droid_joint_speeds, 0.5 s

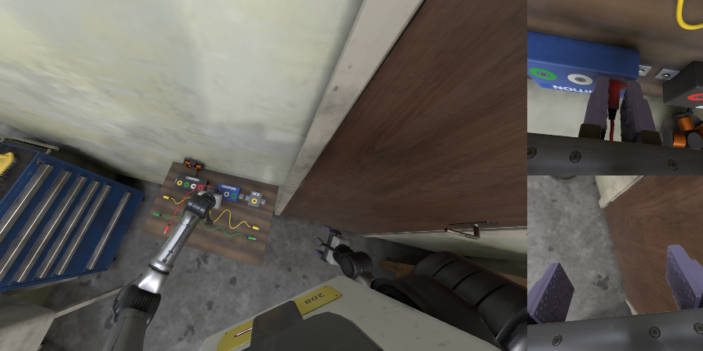R joints -58 -6 10 129 21 -46 106, 115 -249 83, 47 9 -88, 72 -61 33, 94. L joints 19 27 -52 92 24 -54 14, 472 111 56, 41 -28 -87, 57 82 0, 16. Torso joints 639. Base. Camera 210 -20 856, 32 -12 -94, -36 -93 0

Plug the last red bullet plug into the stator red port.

[0.00, 0.00, 0.00, 0.00, 0.00, 0.00, 0.00, 0.00, -0.02, 0.03, 0.01, 0.07, 0.00, -0.03, 0.02, 0.72, 0.000, 0.000, 0.000, 0.000]
